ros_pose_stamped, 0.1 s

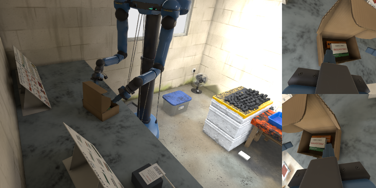R 533 -169 970, 69 26 -67, 5 -95 -31, 0. L 591 64 969, 49 -56 -67, -50 -81 31, 0. Base. Camera 1529 713 1739, -77 -36 -52, -46 88 8
right_pose: {position: {x: 0.5326, y: -0.1688, z: 0.9696}, orientation: {x: -0.914, y: 0.037, z: -0.373, w: 0.157}}
right_gripper: {position: 0.0000}
left_pose: {position: {x: 0.5908, y: 0.0637, z: 0.9687}, orientation: {x: 0.894, y: -0.192, z: 0.324, w: 0.243}}
left_gripper: {position: 0.0000}
base: {forward: 0.0000, left: 0.0000, turn_left: 0.000}

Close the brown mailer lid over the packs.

right_pose: {position: {x: 0.5326, y: -0.1718, z: 0.9703}, orientation: {x: -0.914, y: 0.037, z: -0.373, w: 0.157}}
left_pose: {position: {x: 0.5921, y: 0.0656, z: 0.9694}, orientation: {x: 0.894, y: -0.191, z: 0.324, w: 0.243}}
left_gripper: {position: 0.0002}
base: {forward: 0.0001, left: -0.0001, turn_left: 0.000}
